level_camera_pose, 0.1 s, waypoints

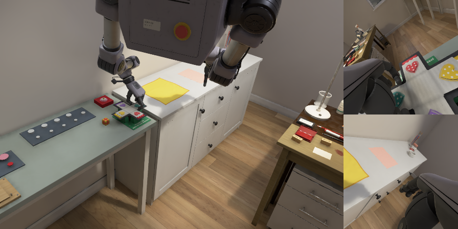R 270 677 1396, 0 100 0, 36 0 93, 96, tips 15 -12 123, 26 105 124, 5 106 125, -16 106 122, -40 102 103. L -120 820 1284, 0 100 0, -85 0 52, 31, tips 16 -16 109, 24 -78 111, 5 -45 64, -12 -43 56, -28 -40 52. Base. Camera 872, 5 55 83, 100 -10 0
R568669599500600500536500593096t500500500i500500500m500500500r500500500l500500500 L470705571500600500415500552031t500500500i500500500m500500500r500500500l500500500 B500500500

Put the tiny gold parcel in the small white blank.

L470705571500600500414500551032t500502501i500499501m500501509r500503508l500502506
